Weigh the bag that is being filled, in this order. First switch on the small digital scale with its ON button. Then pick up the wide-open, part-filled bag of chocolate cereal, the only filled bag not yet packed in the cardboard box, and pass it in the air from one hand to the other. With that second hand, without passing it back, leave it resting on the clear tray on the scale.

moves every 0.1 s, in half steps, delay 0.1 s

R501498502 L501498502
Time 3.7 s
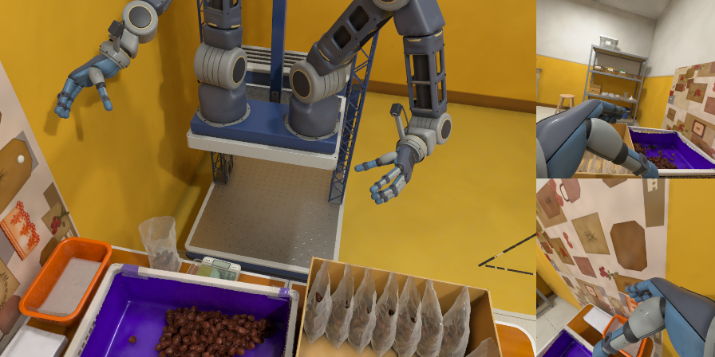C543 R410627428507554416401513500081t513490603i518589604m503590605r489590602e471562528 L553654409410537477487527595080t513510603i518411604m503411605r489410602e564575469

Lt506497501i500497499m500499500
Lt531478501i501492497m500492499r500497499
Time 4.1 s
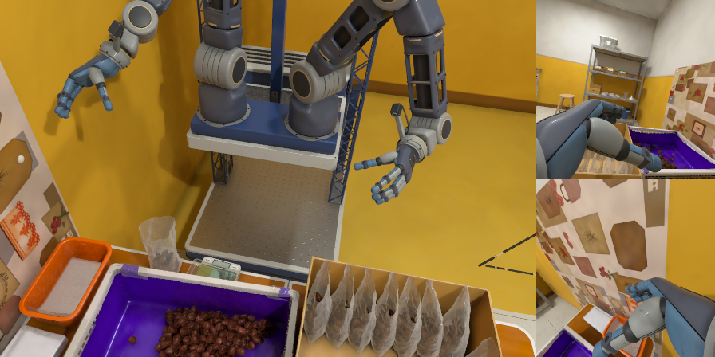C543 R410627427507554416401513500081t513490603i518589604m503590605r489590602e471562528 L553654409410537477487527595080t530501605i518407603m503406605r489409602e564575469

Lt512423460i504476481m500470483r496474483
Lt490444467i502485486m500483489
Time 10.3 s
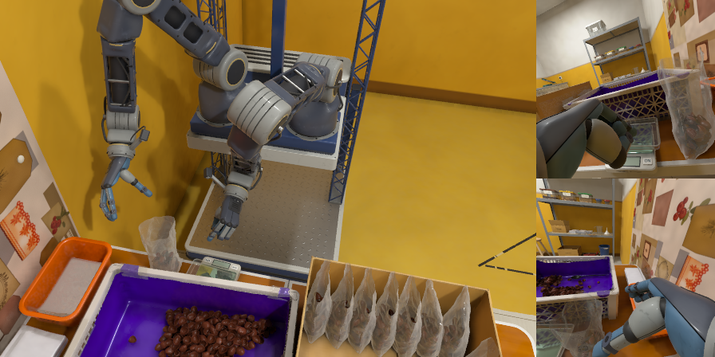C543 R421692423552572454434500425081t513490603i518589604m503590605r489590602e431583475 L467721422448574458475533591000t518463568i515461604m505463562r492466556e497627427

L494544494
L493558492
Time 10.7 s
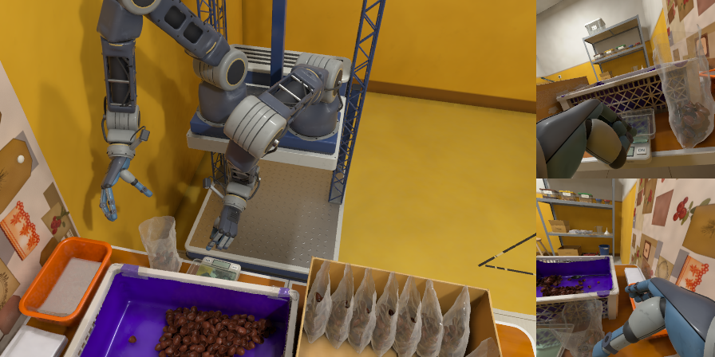C543 R421692423552572454434500425081t513490603i518589604m503590605r489590602e431583475 L465731420448574458475533591000t518463568i515461604m505463562r492466556e495635426

L495532498
L498524501
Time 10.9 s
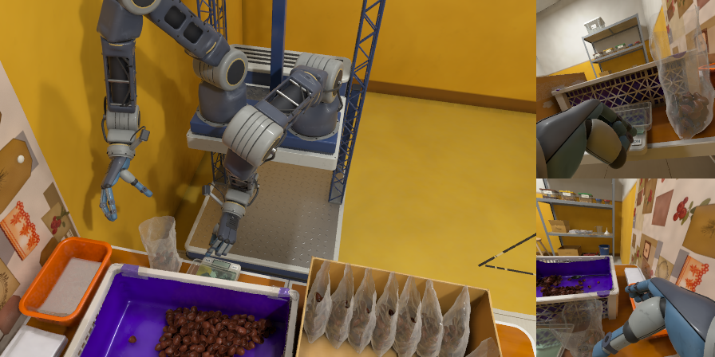C543 R421692423552572454434500425081t513490603i518589604m503590605r489590602e431583475 L465737420448574458475533591000t518463568i515461604m505463562r492466556e493642426

L500520500
L501512502
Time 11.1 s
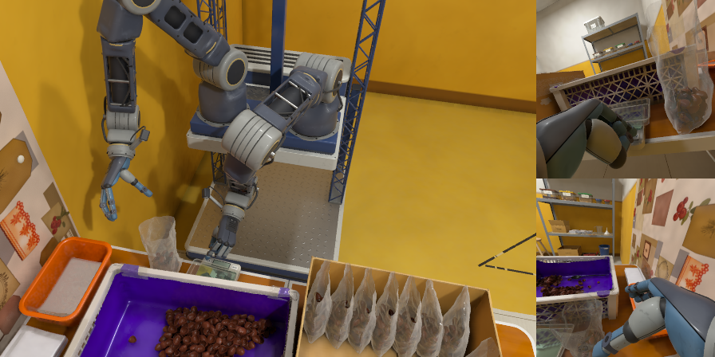C543 R421692423552572454434500425081t513490603i518589604m503590605r489590602e431583475 L465739420448574458475533591000t518463568i515461604m505463562r492466556e493643426

hold
L500486500i499499500
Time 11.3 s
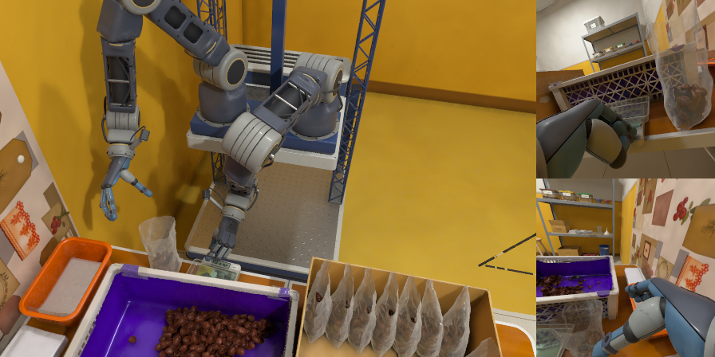C543 R421692423552572454434500425081t513490603i518589604m503590605r489590602e431583475 L464740420448574458475533591000t518463568i515460604m505463562r492466556e493644426

L503470501
L515446505
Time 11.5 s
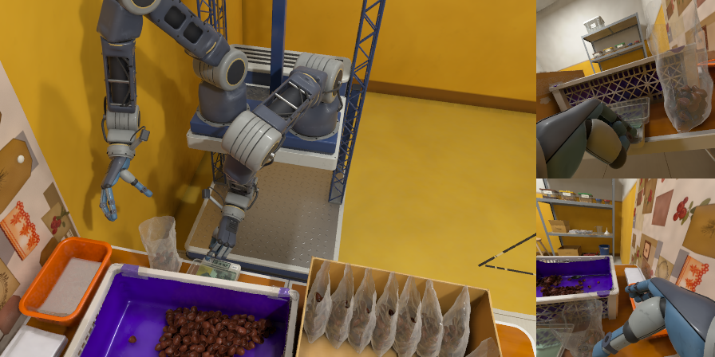C543 R421692423552572454434500425081t513490603i518589604m503590605r489590602e431583475 L464738419448574458475533591000t518463568i515461604m505463562r492466556e493644426

L525434510
L522452507i500499501
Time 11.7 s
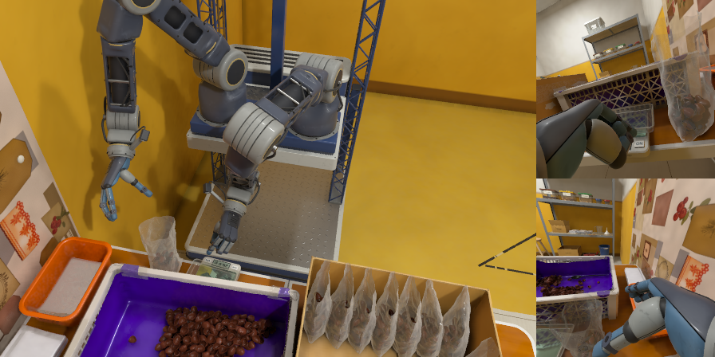C543 R421692423552572454434500425081t513490603i518589604m503590605r489590602e431583475 L466732420448574459475533591000t518463568i515462604m505463562r492466556e494639426

L510480503
hold
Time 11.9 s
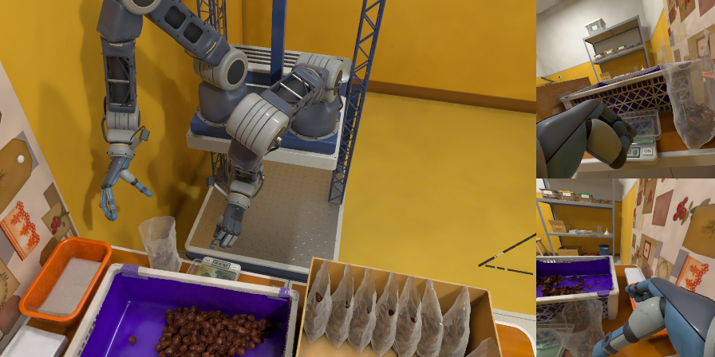C543 R421692423552572454434500425081t513490603i518589604m503590605r489590602e431583475 L468728421448575459475533591000t518463568i515461604m505463562r492466556e496633426

Li500499500
R504500501t500504501i500496501m500495500r500495500 L501498502
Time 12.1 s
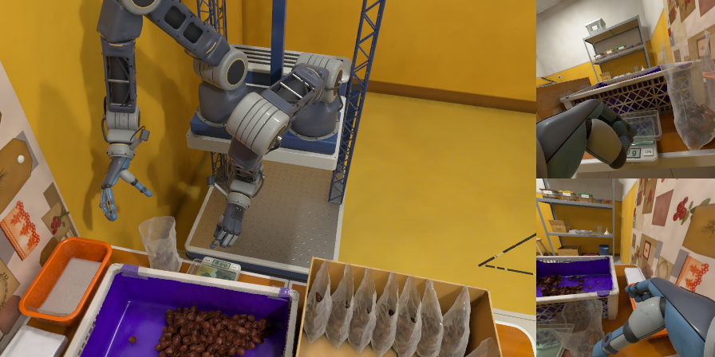C543 R421692423552572454434500425081t513490603i518589604m503590605r489590602e431583475 L468727421448574459475533591000t518463568i515461604m505463562r492466556e496633426

R517516490i500495501 L501490497501504502500
R534534475t500504501i500494501m500495500r500495500 L503478490505508502500
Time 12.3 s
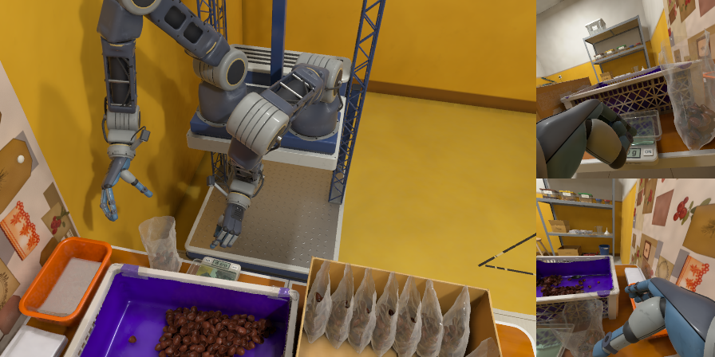C543 R422693423552572454434500425081t513491604i518587605m503587605r490587602e431583475 L468727421447574459476533591000t518463568i515460604m505463562r492466556e496633426

R545546465t500507500i500495500m500495500r500495500 L504464482508514504500
R550550463t500506500i500495500m500495500r500495500e515544435 L505452477510518505500
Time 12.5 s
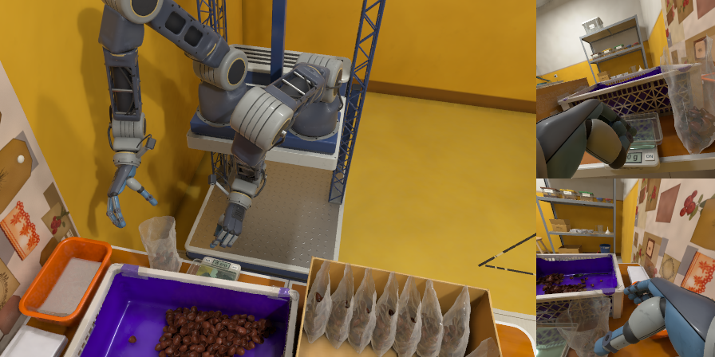C543 R426697419552572454434500425077t513494604i518583605m503585605r490585602e431586470 L468725419445575463479531593000t518463568i515460604m505463562r492466556e498629426

R544542469i500496500m500495500r500495500 L506448476511520507500
R532530478t500505500i500495500m500495500r500495500 L506448476511522507500
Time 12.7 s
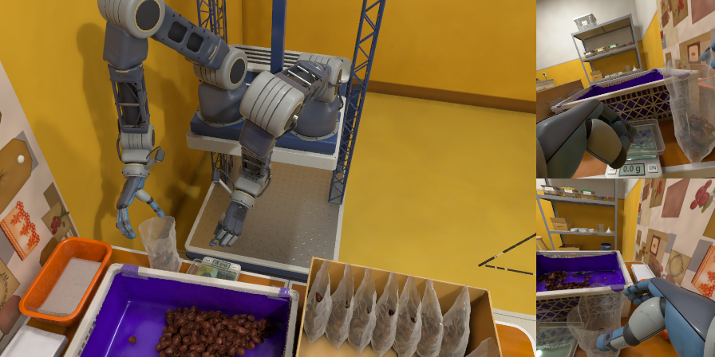C543 R431703415552572454434500425069t513499604i518580605m503581605r490581602e432590464 L469719417441575469485527595000t518463568i515460604m505463562r492466556e503621427

R517516488t500506500i500495500m500495500r500495500 L506448476513522506500
Rm500495500r500495500 L508448474513520506500
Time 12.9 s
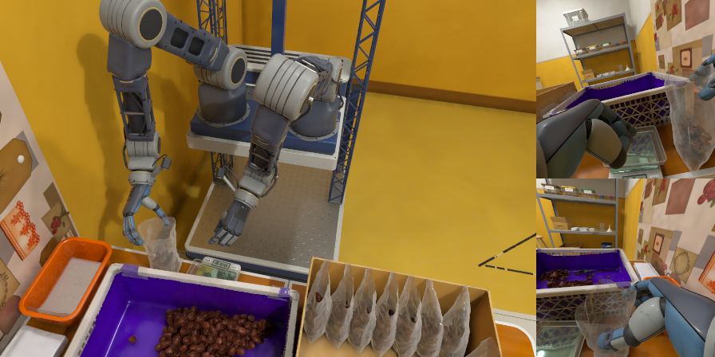C543 R434706413552572454434500425062t513502604i518576605m503578605r490577602e434594459 L469713414436574480494521598000t518463568i515460604m505463562r492466556e513608430

Rt500505500i500495500m500495500r500495500 L508448474512520504500
Rt500505500i500495500m500495500r500495500 L506448475510520505500
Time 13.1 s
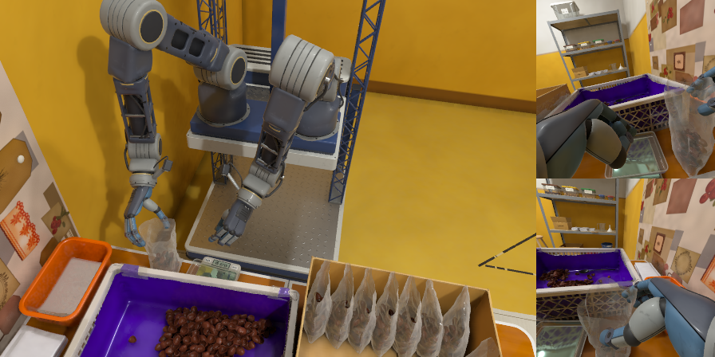C543 R434706413552572454434500425058t513504604i518575605m503575605r490575602e434594459 L470709412434574486499518598000t518463568i515460604m505463562r492466556e516604431

Rt500505500m500495500r500495500 L504448475511522507500
Rt500505500i500495500m500495500r500495500 L506448475513522506500
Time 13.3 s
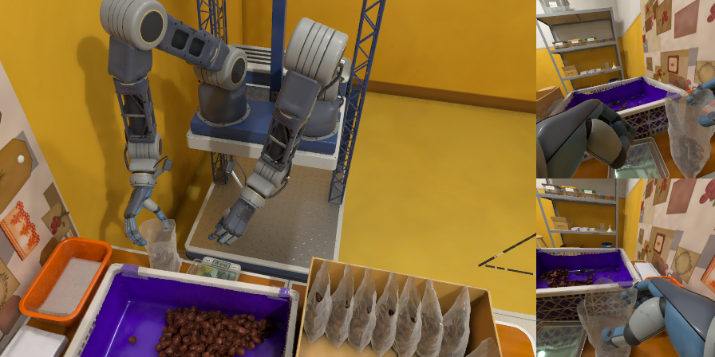C543 R434706413552572454434500425052t513507604i518571605m503572605r490572602e434594459 L470703409432573494506514599000t518463568i515460604m505463562r492466556e522597435

Rt500504500i500495500m500495500r500495500 L506448475513520506500
Rt500504500i500495500m500495500r500495500 L504448475511520507500
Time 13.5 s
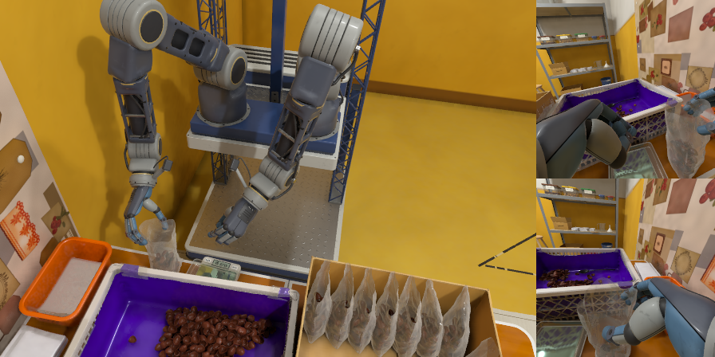C543 R434706413552572454434500425046t513510604i517568605m504569605r490569602e434594459 L471696406430571505515508598000t518463568i515460604m505463562r492466556e532590440

Rt500504500i500495500m500495500r500495500 L506448475511520507500
Rt500504500i500495500m500495500r500495500 L506450476510520505500
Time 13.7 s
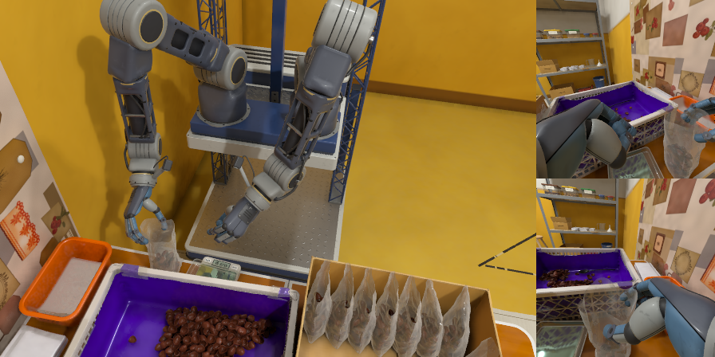C543 R434706413552572454434500425042t513512604i517566605m504567605r490566602e434594459 L471692404429570511521506598000t518463568i515460604m505463562r492466556e535589441

Rt500504500i500495500m500495500r500495500 L503458480510518503500
Rt500504500i500495500m500495500r500495500 L504468486508514504500
